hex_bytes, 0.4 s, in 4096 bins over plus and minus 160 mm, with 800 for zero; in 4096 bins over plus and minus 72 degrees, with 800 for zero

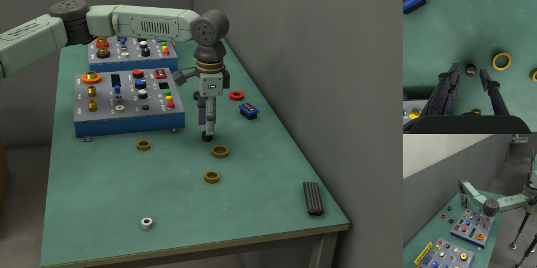R 24 618 1061, 0 100 0, 14 0 -99, 41. Base. Camera 664, 0 52 85, 100 -1 0

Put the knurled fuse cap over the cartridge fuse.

7E181F85E7FF7FF80AA88800800800
